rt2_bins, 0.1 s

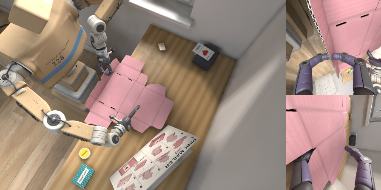R 581 -93 51, 9 88 -47, 19 45 87, 63, tips 0 -40 146, 0 39 147. L 333 21 68, 28 -40 -87, 92 -14 36, 0, tips 0 5 129, 0 -11 130. Base. Camera 755 -367 1152, -15 32 -93, 89 45 1

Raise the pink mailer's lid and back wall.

0 128 128 128 128 128 128 129 128 128 128 128 128 128 127 128 121 128 123 128 255 128 128 128 128 127 129 128 128 128
